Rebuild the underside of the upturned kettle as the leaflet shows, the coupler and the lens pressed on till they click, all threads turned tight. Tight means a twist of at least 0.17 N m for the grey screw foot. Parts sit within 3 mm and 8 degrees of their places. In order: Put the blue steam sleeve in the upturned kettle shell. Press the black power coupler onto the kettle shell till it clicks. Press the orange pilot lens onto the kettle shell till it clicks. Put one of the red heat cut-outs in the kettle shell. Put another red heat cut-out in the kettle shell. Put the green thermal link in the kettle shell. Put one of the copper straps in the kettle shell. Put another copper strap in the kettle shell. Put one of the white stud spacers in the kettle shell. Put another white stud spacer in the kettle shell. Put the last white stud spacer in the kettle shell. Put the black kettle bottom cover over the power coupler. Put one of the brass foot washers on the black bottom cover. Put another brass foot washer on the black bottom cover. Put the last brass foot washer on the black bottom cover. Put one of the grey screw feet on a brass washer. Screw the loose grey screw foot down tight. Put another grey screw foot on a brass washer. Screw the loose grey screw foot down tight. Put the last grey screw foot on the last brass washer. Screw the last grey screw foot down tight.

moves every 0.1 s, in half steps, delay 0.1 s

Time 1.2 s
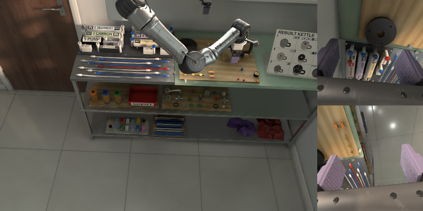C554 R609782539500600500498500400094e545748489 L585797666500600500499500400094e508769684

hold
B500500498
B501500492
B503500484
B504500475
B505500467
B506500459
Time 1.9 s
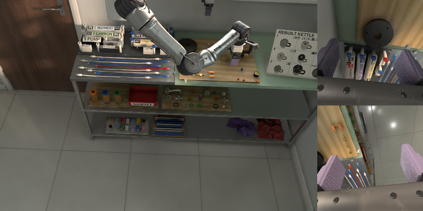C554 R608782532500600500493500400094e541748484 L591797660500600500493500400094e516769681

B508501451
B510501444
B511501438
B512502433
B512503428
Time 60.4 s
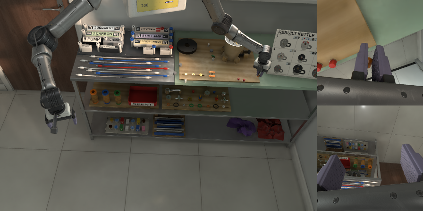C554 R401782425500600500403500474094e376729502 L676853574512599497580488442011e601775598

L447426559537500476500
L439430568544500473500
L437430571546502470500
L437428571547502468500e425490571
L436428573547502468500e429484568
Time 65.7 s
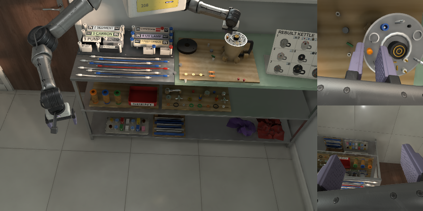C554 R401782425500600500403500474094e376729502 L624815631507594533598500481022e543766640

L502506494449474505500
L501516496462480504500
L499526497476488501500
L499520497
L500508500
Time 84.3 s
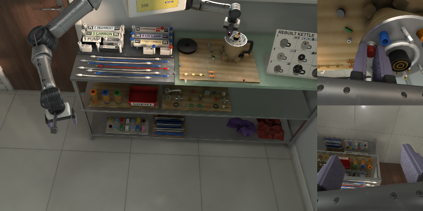C554 R401782425500600500403500474094e376729502 L627824635500600500596500472014e546765642

L500500500500500500510
L500500500500500500505
hold
L500500500
hold
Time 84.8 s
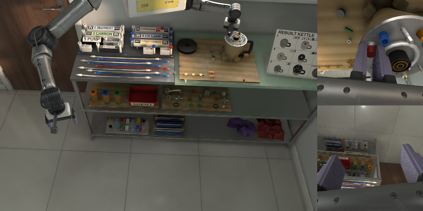C554 R401782425500600500403500474094e376729502 L627824634500600500596500472016e546765642

hold
hold
L500500500500500500492
hold
hold
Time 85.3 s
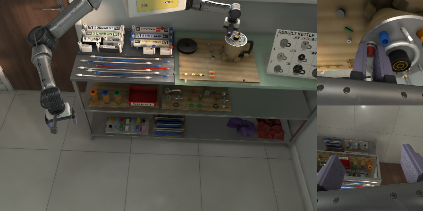C554 R401782425500600500403500474094e376729502 L627824634500600500596500472014e546765642

hold
L500500500497500501500
L501498503492500502500
L501498506486500503500
L500498507482500505500
L500500507482500505500
L501500506485500505500
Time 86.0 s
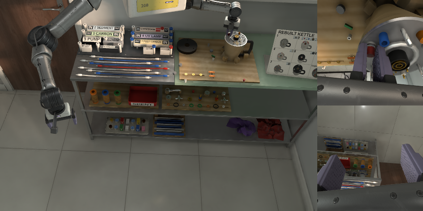C554 R401782425500600500403500474094e376729502 L627824635497599490596500472014e548765643

L499500504492500502500
hold
L499504502500500500500
L500508500
L500512500
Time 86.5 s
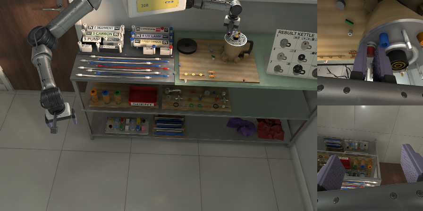C554 R401782425500600500403500474094e376729502 L627823636496599484596499472014e548764644

L500500500
L500496500
hold
hold
hold
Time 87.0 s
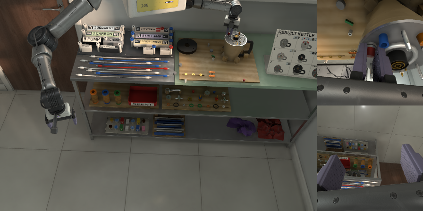C554 R401782425500600500403500474094e376729502 L627823636496599484596499472014e548764644

hold
L500496500
L500494500
L499494502
hold
hold
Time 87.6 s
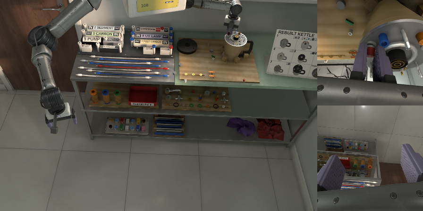C554 R401782425500600500403500474094e376729502 L627823636496599484596500472014e548764644

hold
hold
hold
hold
hold
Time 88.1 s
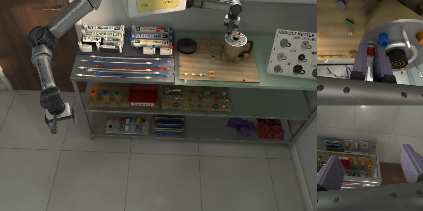C554 R401782425500600500403500474094e376729502 L627822636496599484596500472014e548764644

L500504500
L500510500
L500512500
L500512500
L499500502
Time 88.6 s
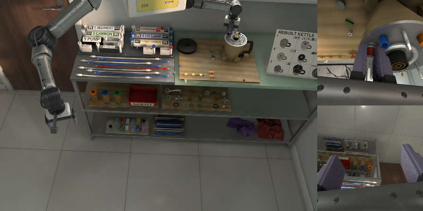C554 R401782425500600500403500474094e376729502 L627823636496599484596500472014e548764644

hold
L499498502
hold
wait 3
L502498501
hold
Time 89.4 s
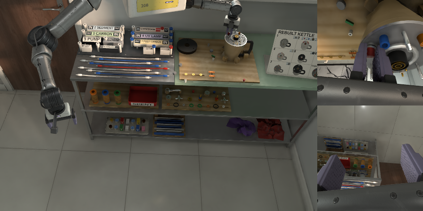C554 R401782425500600500403500474094e376729502 L627823636496599484596500472014e548764644

hold
L500500500
L500504500
L500506500
L500508500
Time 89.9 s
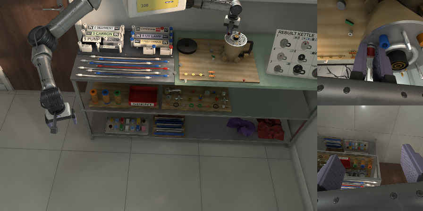C554 R401782425500600500403500474094e376729502 L627823636496599484596500472014e548764644

L500500500
hold
hold
hold
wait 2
L498492499499500502500
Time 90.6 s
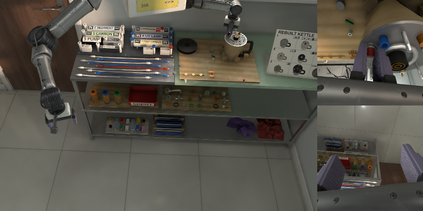C554 R401782425500600500403500474094e376729502 L627824636496599484596500472014e548764644

L498486496497504501500
L499488497494514501500
L499496497491524503500
L500500500490528505500
L502500501490530505500
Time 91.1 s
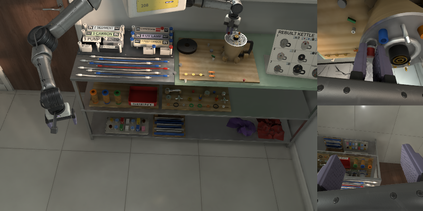C554 R401782425500600500403500474094e376729502 L627822635492598480592500461014e549763646

L500502500491530506500
L500502500491530506500
L500504500492524505500
L502504501493518503500
L500504500496510502500
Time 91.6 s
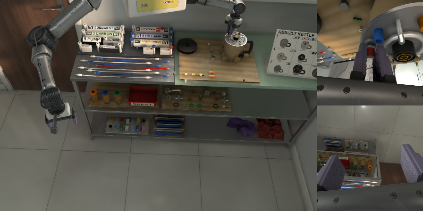C554 R401782425500600500403500474094e376729502 L627822635482595476580500440014e555760649

hold
hold
hold
L500502500
L500506500
L498506499
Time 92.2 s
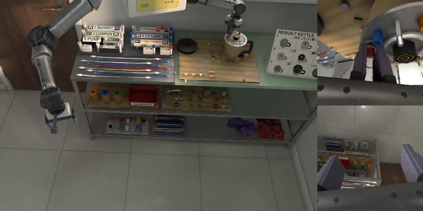C554 R401782425500600500403500474094e376729502 L627823635481595475578500438014e556760649

L499504497
L498502496
hold
L498502499499502502500
L498504499498502503500
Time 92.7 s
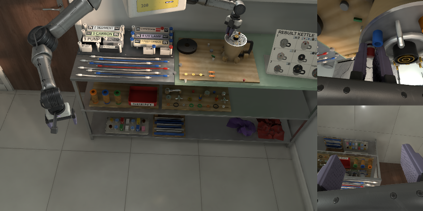C554 R401782425500600500403500474094e376729502 L626824635481595475578500437014e556760649

L500504500496500502500
L500504500496500502500
hold
L500502500499500502500
hold
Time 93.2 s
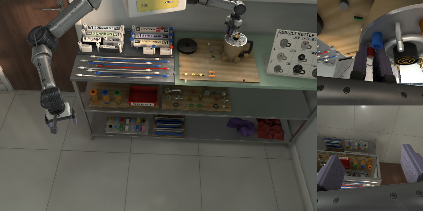C554 R401782425500600500403500474094e376729502 L626824635479594473578500437014e557760649

hold
L500502500500500500510
L500500500500500500504
hold
hold
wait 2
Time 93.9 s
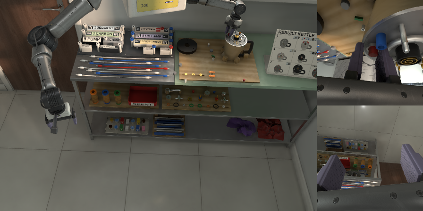C554 R401782425500600500403500474094e376729502 L626824635479594473578500437017e557760649

hold
hold
L501482496
L503462492
L511450476504500498500
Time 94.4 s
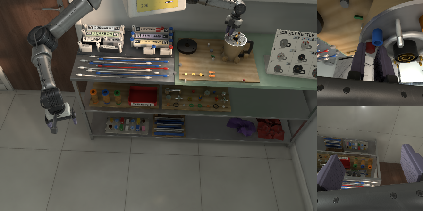C554 R401782425500600500403500474094e376729502 L626822635479594473578500437018e557760649

L519450455505500496507
L529468426509500494500
L537490410510500492500
L541512400511500490500
L539526404511500490500
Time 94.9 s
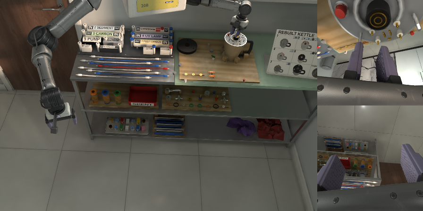C554 R401782425500600500403500474094e376729502 L633814619484597480578500437025e560762648

L536544411511500490500
L533558416510500492500
L531570423510500492500
L530576429509500494500
L528578432507500493500
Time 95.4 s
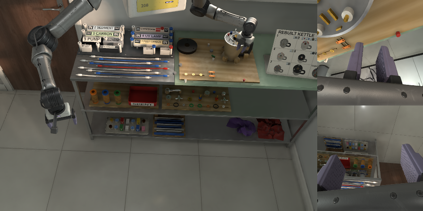C554 R401782425500600500403500474094e376729502 L642828597491599489578500437025e570771635

L528578432507500493500
L527578429507500493500
L529578430509500494500
L528574435510500492500
L525568440507500493500
